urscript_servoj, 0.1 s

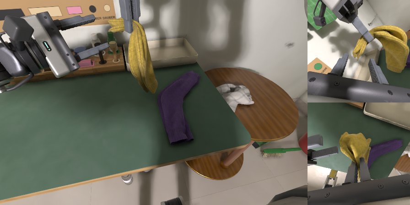R joints 113 18 -88 75 -71 104 32, 472 -64 1015, 0 0 -100, 46 -89 0, 8. L joints 81 53 -85 116 -157 0 -174, 488 19 999, 46 -89 0, -51 -27 -82, 52. Torso joints 278. Base. Head -15 48. Camera 116 -20 1149, 65 -17 -74, -26 -97 0
servoj([1.9717, 0.3135, -1.5285, 1.3070, -1.2348, 1.8196, 0.5634]) # right
rq_move(237) # right
servoj([1.4057, 0.9322, -1.4844, 2.0266, -2.7465, 0.0003, -3.0303]) # left
rq_move(134) # left
set_torso([0.278])
set_base([0.000, 0.000, 0.0000])
set_head([-0.2605, 0.8394])

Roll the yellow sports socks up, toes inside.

servoj([1.9714, 0.3133, -1.5284, 1.3072, -1.2347, 1.8198, 0.5612]) # right
rq_move(242) # right
set_base([0.000, 0.000, -0.0003])
